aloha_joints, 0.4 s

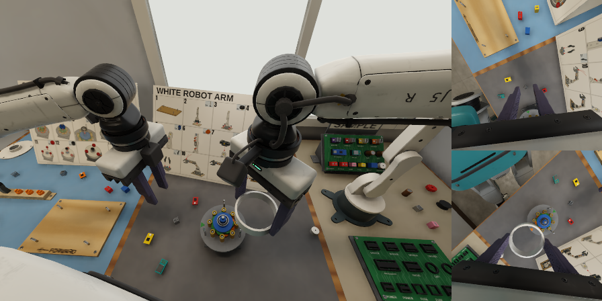R joints 111 11 -97 107 -70 82 -53, 334 17 155, -2 -1 -100, 55 84 -2, 90. L joints 84 68 -74 134 96 -100 -24, 320 260 128, 0 0 -100, 100 0 0, 36. Torso joints 319. Base. Head 18 44. Camera 149 26 493, 69 22 -69, 31 -95 0
[1.467, 1.189, -1.284, 2.339, 1.679, -1.739, -0.419, 0.28, 1.933, 0.184, -1.691, 1.867, -1.226, 1.433, -0.926, 0.71, 0.319, 0.000, 0.000, 0.000, 0.313, 0.760]

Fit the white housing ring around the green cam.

[1.467, 1.189, -1.284, 2.338, 1.679, -1.738, -0.419, 0.28, 1.912, -0.036, -1.716, 1.721, -1.248, 1.373, -0.665, 0.63, 0.320, 0.000, 0.000, 0.000, 0.311, 0.760]
